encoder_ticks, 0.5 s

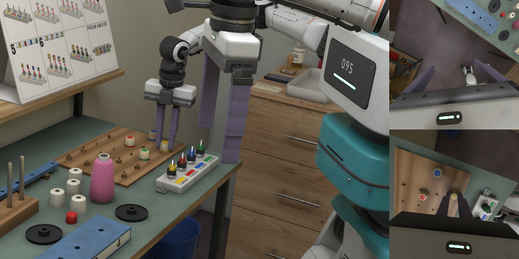R joints 105 74 -121 103 -90 73 -33, 412 -419 32, 0 0 -100, -88 48 0, 24. L joints 135 39 -120 75 -58 100 -150, 496 290 342, 0 0 -100, 0 -100 0, 128. Torso joints 341. Camera 775 1157 696, -25 -90 -36, -97 23 11
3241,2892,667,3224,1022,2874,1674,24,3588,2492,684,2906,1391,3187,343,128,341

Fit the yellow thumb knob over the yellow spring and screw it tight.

3331,2898,701,3252,1069,2985,1588,0,3586,2493,684,2909,1390,3184,344,128,343
